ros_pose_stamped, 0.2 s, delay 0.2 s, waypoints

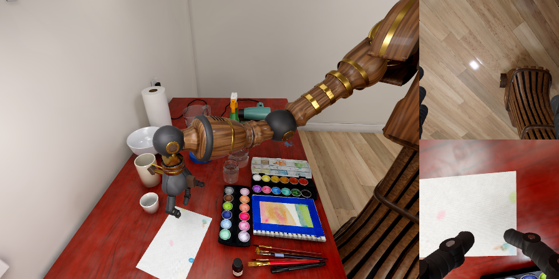R 676 -420 819, 5 7 -100, -86 -51 -7, 30, tips 0 -25 145, 23 100 131, 0 23 146, -23 100 131. L 435 369 1070, 0 0 -100, 0 -100 0, 126, tips 0 76 145, 23 -74 147, 0 -74 147, -23 -74 147. Camera 806 -41 1338, -45 -68 -58, -81 58 -6
right_pose: {position: {x: 0.6765, y: -0.4205, z: 0.8191}, orientation: {x: -0.870, y: 0.492, z: -0.004, w: 0.040}}
right_gripper: {position: 0.0301}
right_thumb: {thumb_x: 0.0000, thumb_y: -0.0248, thumb_z: 0.1448}
right_index: {index_x: 0.0230, index_y: 0.1002, index_z: 0.1313}
right_middle: {middle_x: 0.0000, middle_y: 0.0230, middle_z: 0.1462}
right_ring: {ring_x: -0.0230, ring_y: 0.1003, ring_z: 0.1313}
left_pose: {position: {x: 0.4353, y: 0.3694, z: 1.0699}, orientation: {x: 1.000, y: 0.000, z: 0.000, w: 0.000}}
left_gripper: {position: 0.1261}
left_thumb: {thumb_x: 0.0000, thumb_y: 0.0758, thumb_z: 0.1449}
left_index: {index_x: 0.0230, index_y: -0.0741, index_z: 0.1465}
left_middle: {middle_x: 0.0000, middle_y: -0.0741, middle_z: 0.1465}
left_ring: {ring_x: -0.0230, ring_y: -0.0741, ring_z: 0.1465}

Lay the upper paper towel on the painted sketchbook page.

right_pose: {position: {x: 0.6763, y: -0.4202, z: 0.8169}, orientation: {x: -0.870, y: 0.492, z: -0.004, w: 0.040}}
right_gripper: {position: 0.0300}
right_thumb: {thumb_x: 0.0000, thumb_y: -0.0249, thumb_z: 0.1448}
right_index: {index_x: 0.0230, index_y: 0.1034, index_z: 0.1282}
right_middle: {middle_x: 0.0000, middle_y: 0.0232, middle_z: 0.1462}
right_ring: {ring_x: -0.0230, ring_y: 0.1034, ring_z: 0.1282}
left_pose: {position: {x: 0.4355, y: 0.3695, z: 1.0698}, orientation: {x: 1.000, y: 0.000, z: 0.000, w: 0.001}}
